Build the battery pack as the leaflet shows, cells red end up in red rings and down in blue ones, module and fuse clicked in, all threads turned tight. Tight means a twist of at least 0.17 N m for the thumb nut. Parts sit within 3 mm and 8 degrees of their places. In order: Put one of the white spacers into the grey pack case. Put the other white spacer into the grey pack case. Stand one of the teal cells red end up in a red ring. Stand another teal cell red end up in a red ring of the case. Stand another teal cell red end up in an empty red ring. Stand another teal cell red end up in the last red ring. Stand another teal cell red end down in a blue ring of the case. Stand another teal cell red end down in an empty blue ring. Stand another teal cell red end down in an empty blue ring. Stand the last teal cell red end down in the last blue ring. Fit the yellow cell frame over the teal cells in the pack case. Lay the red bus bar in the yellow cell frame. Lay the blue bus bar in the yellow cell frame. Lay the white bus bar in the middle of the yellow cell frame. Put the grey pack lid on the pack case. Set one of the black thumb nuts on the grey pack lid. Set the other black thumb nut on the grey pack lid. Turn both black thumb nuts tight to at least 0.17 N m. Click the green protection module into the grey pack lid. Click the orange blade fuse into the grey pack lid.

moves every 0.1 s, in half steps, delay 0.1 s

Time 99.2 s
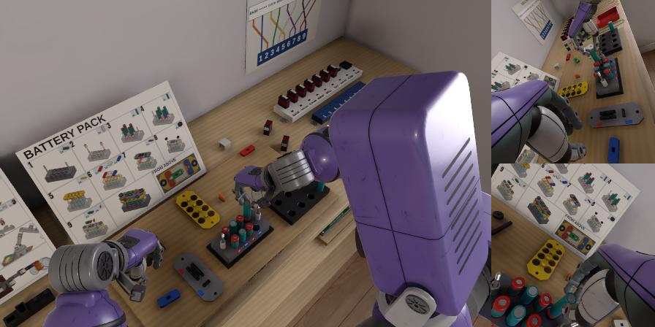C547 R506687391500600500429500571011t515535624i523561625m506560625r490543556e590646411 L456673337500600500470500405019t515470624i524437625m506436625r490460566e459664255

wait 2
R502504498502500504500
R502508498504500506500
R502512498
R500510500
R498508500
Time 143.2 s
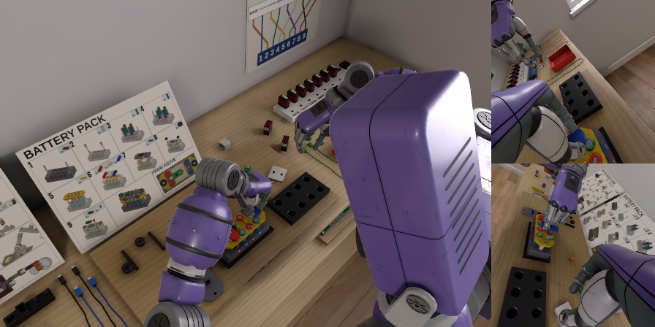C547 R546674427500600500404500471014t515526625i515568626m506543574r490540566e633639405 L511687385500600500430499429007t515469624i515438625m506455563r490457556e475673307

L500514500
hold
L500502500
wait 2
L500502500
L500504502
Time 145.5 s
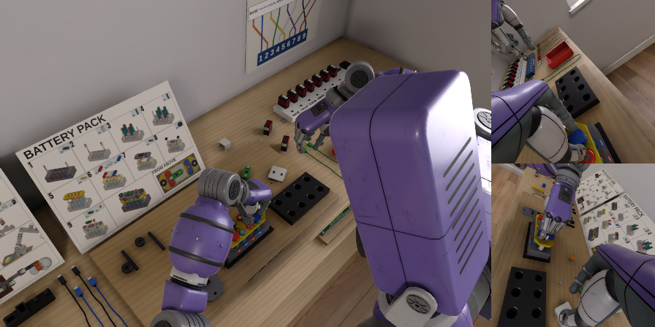C547 R546674427500600500404500471014t515526625i515568626m506543574r490540566e633639405 L512693385500600501430501429013t515473624i515435626m506455563r490457556e476676305

R498502502500506500500t500495500i500504500 L500494498
R496504502500514500500t500490500i500510500 L498482498500498500500
R494510504500522500500t500485500i499515500 L486466490500494500500t500499500i500499500m500501503r500501503
R494514504500532500500t500486500i499513500 L468454472500490500500m500501506r500501505
R492514504500536500500 L446456454500484500500m500501504r500501505
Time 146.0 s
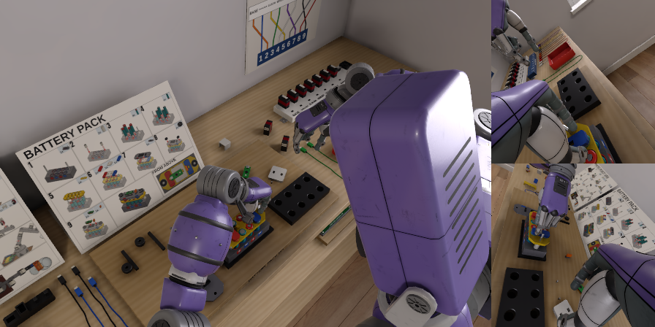C547 R546674428500600500402500479028t515517625i515577626m506544574r490540566e634639405 L511690384500600501431501428015t516475624i515434626m506455563r490457556e474674305

R490514504500538500500 L430466440498482500500m500500507r500501506
R490516506500538500500 L420476434498482500500r500501505
R490516506500538500500 L416480430498480500500t499500500m500500505r500501504
R492514506500538500500 L418484430498480500500
R492516506502540500500 L416484428498480500500m500500502
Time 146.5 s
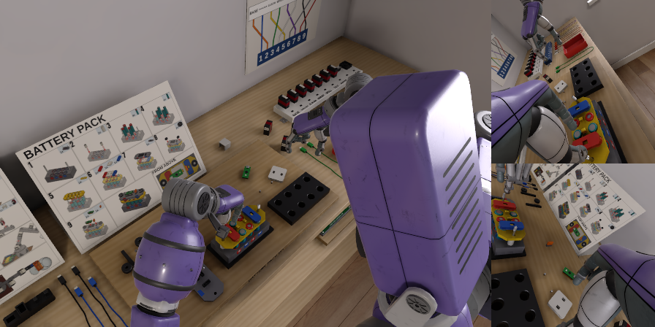C547 R543679429500600499401500513041t515508625i514585626m506544574r490540566e636639403 L493681369499600501443500418014t515474624i515433626m507456573r490459565e465672289

R492516506502538500500 L418484430500482500500
R490516506500538500500 L416482430500480500500
R490516506500538500500 L418482430498480498500e482478418
R490516506500538500500e490498506 L418482432498482498500
R490516506500540500500 L424484438498484500500
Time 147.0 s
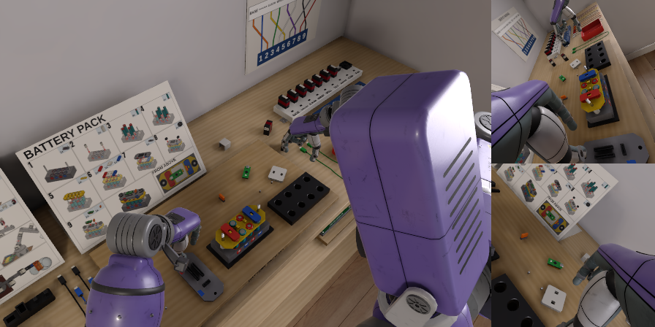C547 R541683431500600500413500549041t515508625i514585626m506544574r490540566e635640404 L470676349500600500460500408014t515474624i515433626m507457574r490460566e459667264

R490514506500538500500 L436488446500486500500
R492516506500538500500 L452492460500488500500
R492516506500538500500 L468492474498492500500
R490516506500540500500 L482496486498496500500
R490516506502538500500
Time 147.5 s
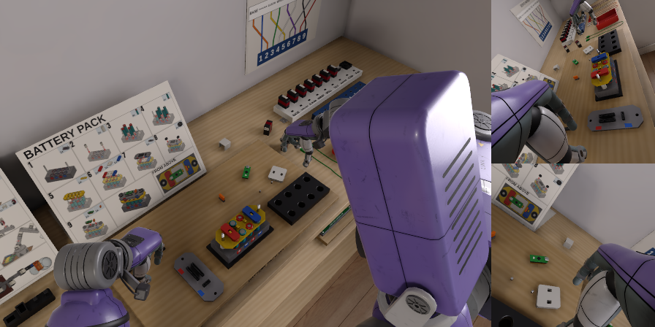C547 R538687432500600500435500576041t515508625i514585626m506544574r490540566e629641407 L457673337500600500470500405014t515474624i515433626m507457574r490460566e459664254

R490516506502538500500
R492516506500538498500 L500500500
R490516506500538498500e464504512
R490516506500538500500e458500512
R490514506500538500500
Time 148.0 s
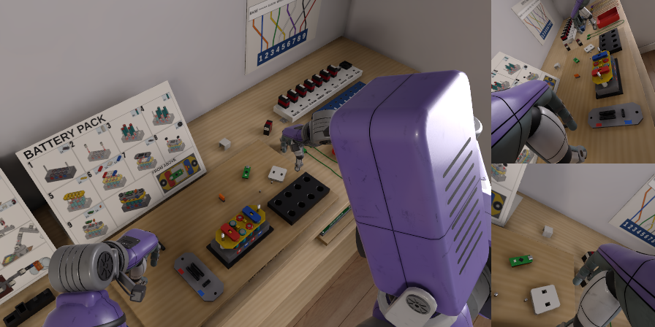C547 R536691434500600500461500592041t515508625i514585626m506544574r490540566e622643409 L456673337500600500470500405014t515474624i515433626m507457574r490460566e459664254

R492516504500538500500
R490516506500538500500
R490518506500538500500
R490516506500538498500
R492514506502538498500
